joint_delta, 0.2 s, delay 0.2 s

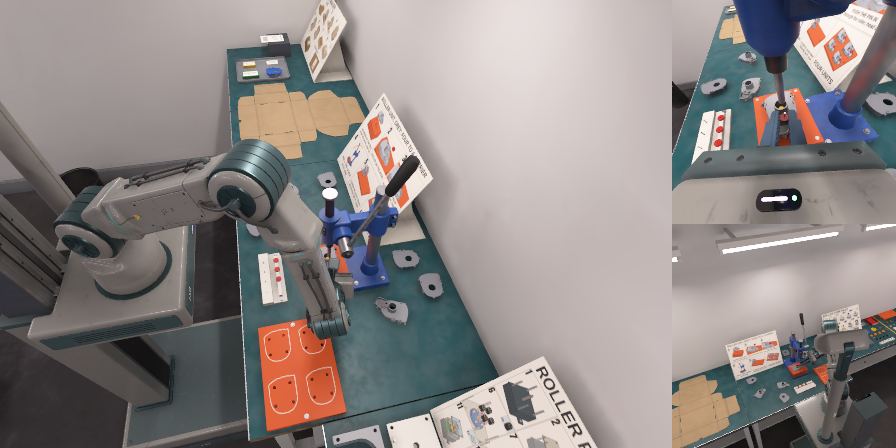R joints 23 56 -7 108 70 73 15, 511 -31 99, 18 87 -47, 98 -20 0, 12. Torso joints 598. Camera 397 -526 888, 16 62 -77, 98 -22 2

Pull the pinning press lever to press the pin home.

R550456456449445615587523
